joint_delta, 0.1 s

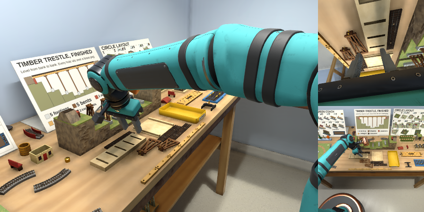R joints -38 -4 109 -26 69 78, 573 284 80, 36 -23 -90, 54 84 0, 43. Base. Camera -134 241 445, 92 -6 -38, -7 -100 -1

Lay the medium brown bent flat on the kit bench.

R539551397623566419500 B500500500
